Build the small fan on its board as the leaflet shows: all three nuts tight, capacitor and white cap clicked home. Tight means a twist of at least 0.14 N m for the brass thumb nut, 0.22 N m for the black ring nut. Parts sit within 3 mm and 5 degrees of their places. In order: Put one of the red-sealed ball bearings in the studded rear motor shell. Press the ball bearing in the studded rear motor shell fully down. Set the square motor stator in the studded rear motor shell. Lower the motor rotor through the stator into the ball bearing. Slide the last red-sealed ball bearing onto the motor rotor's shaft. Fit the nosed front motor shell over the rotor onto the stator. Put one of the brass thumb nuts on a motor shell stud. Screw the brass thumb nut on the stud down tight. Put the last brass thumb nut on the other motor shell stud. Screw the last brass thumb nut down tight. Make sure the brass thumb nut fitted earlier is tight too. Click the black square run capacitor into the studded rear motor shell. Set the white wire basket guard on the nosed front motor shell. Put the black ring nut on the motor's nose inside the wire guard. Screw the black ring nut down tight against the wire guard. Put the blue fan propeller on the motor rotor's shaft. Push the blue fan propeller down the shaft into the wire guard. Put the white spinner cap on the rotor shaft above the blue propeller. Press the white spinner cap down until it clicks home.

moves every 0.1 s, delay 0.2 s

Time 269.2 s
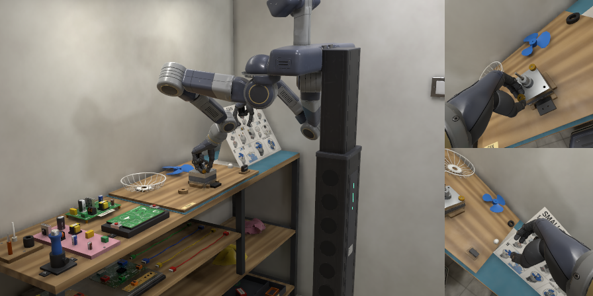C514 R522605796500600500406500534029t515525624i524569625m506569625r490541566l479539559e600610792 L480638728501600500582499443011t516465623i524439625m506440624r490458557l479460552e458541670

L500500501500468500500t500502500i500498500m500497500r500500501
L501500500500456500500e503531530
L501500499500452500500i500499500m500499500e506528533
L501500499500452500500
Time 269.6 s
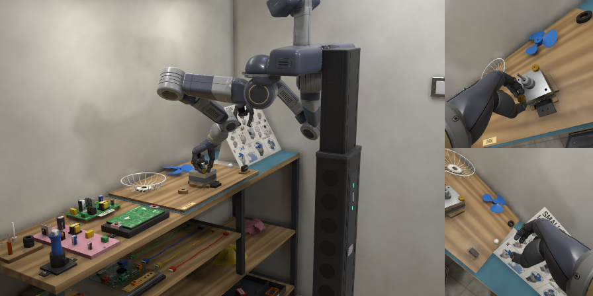C514 R522605796500600500406500534029t515525624i524569625m506569625r490541566l479539559e600610793 L480638728501600500596499474017t516469624i524437625m506437624r490459558l478461553e458548673

L501500499499452500500e508528523
L501499499499452500500
L501499499499453500500e508523514
L501500499499465500500t499500500m501498501r500501508l501500506e506509512
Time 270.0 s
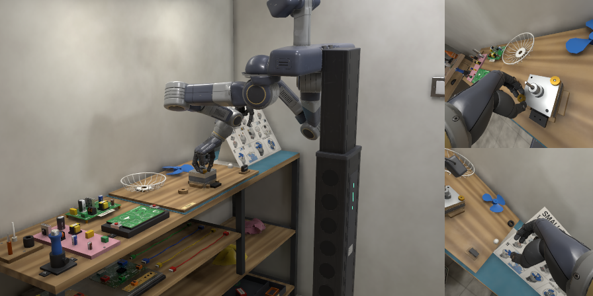C514 R522605796500600500406500534029t515525624i524569625m506569625r490541566l479539559e600610793 L480638729501600500589499546017t516469624i524437625m506437624r490459558l478461553e461561683

L501500499500486501500t500495499i499502499m500501500r500501507
L500499499501510501500t501488496i499506498m500505498r500500502l500499502
L500499498501532500500t502481493i499509497m500509496r500500497l500500497e495483493
L500500498500544500500t501482494i499509497m500507497l501500497
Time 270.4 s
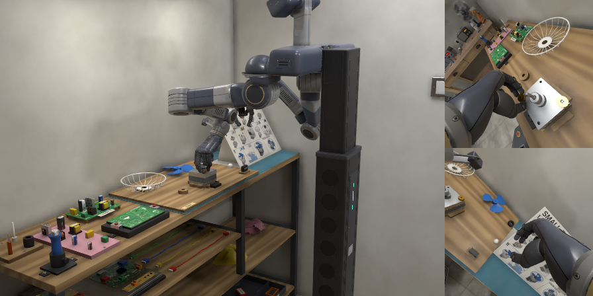C514 R522605796500600500406500534029t515525624i524569625m506569625r490541566l479539559e600610793 L480638729500600500572500569015t516467623i523437625m506437625r490460565l479461558e463563686

L499499499500547500500r500500497l501499498e492476483
L499499499500548500500r500500497l501499498e492473479
L499499499501547500500l500500498e494471476
L499499500501547500500r499499497l500500498
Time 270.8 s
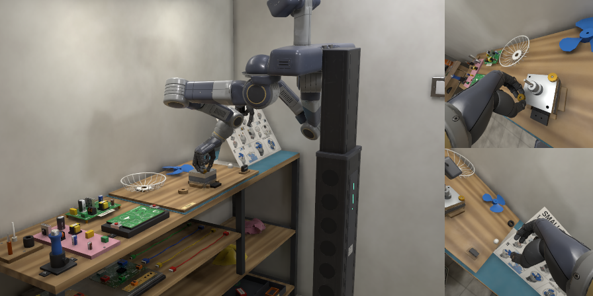C514 R522605796500600500406500534029t515525624i524569625m506569625r490541566l479539559e600610793 L480638728501600500599499510011t516466623i524439624m506440624r491460561l479460555e460555682

L500499500501547500500e496471466
L500499499500536500500t500491497i499504499m500503499r500500499
L500499500500515500500t501500500i500499500m500501500r501501501l500500501
L500499501501490500500t500502500i500499500m500499500
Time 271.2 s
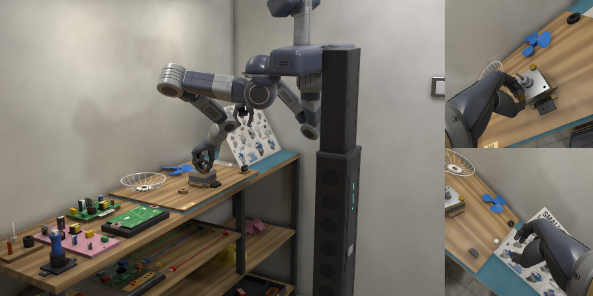C514 R522605796500600500406500534029t515525624i524569625m506569625r490541566l479539559e600610793 L480638728500600500583499444011t516465623i524439624m506440624r490459558l479460553e458542669

L501500501501468500500m500499500r500500501e501520524
L501500500500456500500
L501500500500452500500e506529532
L501500499499451500500i500501500
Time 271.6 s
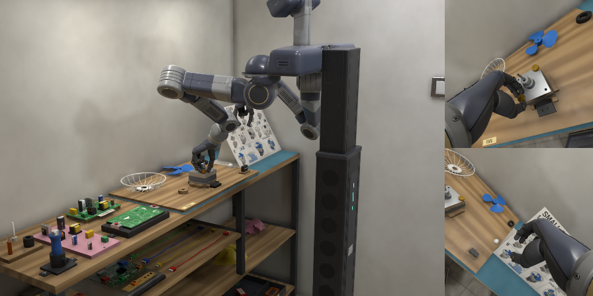C514 R522605796500600500406500534029t515525624i524569625m506569625r490541566l479539559e600610793 L480638729501600500594500465016t516469624i524438624m506438624r491460559l479460554e458544671

L501499499499452500500t501498500e508527523
L501500498500452500500
L501500498500452500500e508524514
L501500498499465500500t499501500i500498501m500498501r499500507l500501506
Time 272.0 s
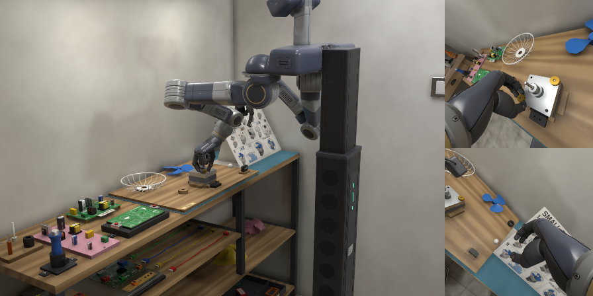C514 R522605796500600500406500534029t515525624i524569625m506569625r490541566l479539559e600610792 L480638729501600500593499537015t516468624i524438624m506438624r491460559l479460554e461556682

Lt500493499i499502500m500502500r499500506l500501505
L500499499500510500500t501486496i499506498m500505498r500499501l500500501
L500499499501532500500t501487496r500500497l501499497e496486494
L500499498501544500500t501487496i499507498m500505498r500500497
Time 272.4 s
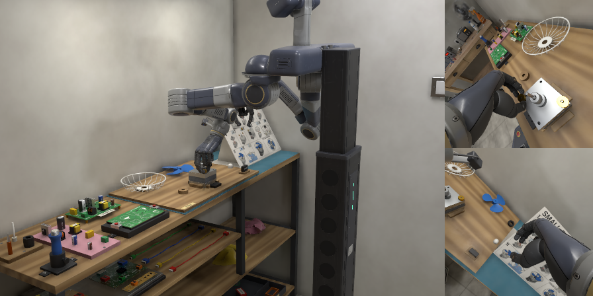C514 R522605796500600500406500534029t515525624i524569625m506569625r490541566l479539559e600610793 L480638729501600500572500569014t515467624i523438625m506438624r490460564l478461558e463563686

L500499499500547500500r500500497l501499498e493473486
L499499499500547501500t501486495i499507498m500506498l500500498
L500499499501547500500t501483494i499508497r500499497l500500498e492472473
L500499500501547500500t501485495i499507498l500500498e494471470
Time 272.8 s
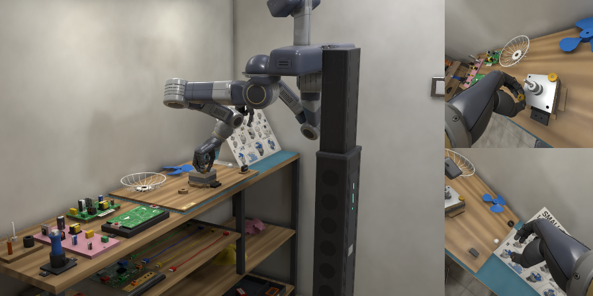C514 R522605796500600500406500534029t515525624i524569625m506569625r490541566l479539559e600610793 L480638728501600500599499510012t516466624i523439625m506440624r490460560l479459555e460555682

L500499500501547500500t501487496i499506499m499505499r500499498l500499498e496468467
L500499499500537500500t502485495i499507498m499506498r500499498l500499498
L501499499500517500500t502482493i499508497
Lt501485495r499499499
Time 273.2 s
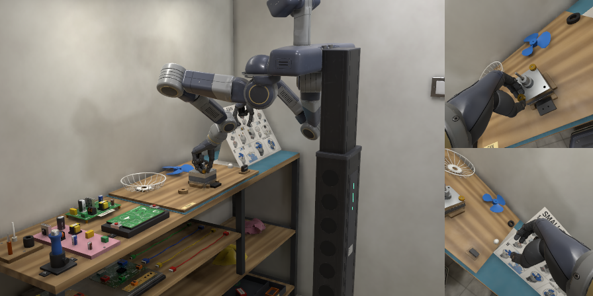C514 R522605796500600500406500534029t515525624i524569625m506569625r490541566l479539559e600610793 L480638728500600500582500443012t515466624i524439625m506440624r490459557l478459552e458542669

Lt500489496i499506498m500504498r499499499
hold
Lt500488496
hold
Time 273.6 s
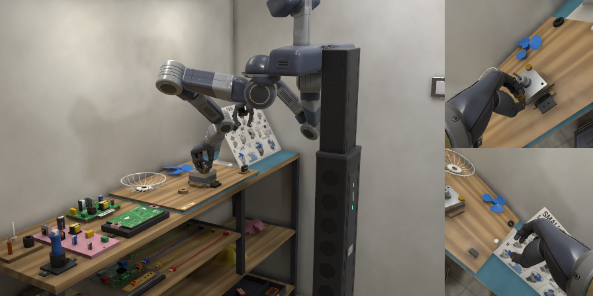C514 R522605796500600500406500534029t515525624i524569625m506569625r490541566l479539559e600610793 L480638728500600500577499437012t515466623i524439625m506440624r490458556l478458551e458540666

L501499501
hold
Lt501487496r500499500
Lt502485495i499507498m500506498
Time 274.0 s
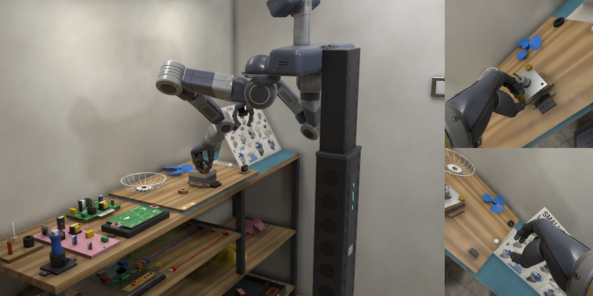C514 R522605796500600500406500534029t515525624i524569625m506569625r490541566l479539559e600610793 L480638728501600500578499437011t515466623i524439625m506440624r490457556l478458551e458540666

Lt502483494i498508497m500507497
Lt502486496i499506498m500505498
L501499500500499500500t500495498i500502499m500502499
L501500500500494500500t500501500i500499500m500499500
L500500500500477500500t500502500i500498500m500498500e500515516
L500499500500461500500t500502500i500498500m500498500e503524529
L501500500500454500500
L501500500500452500500e507530530
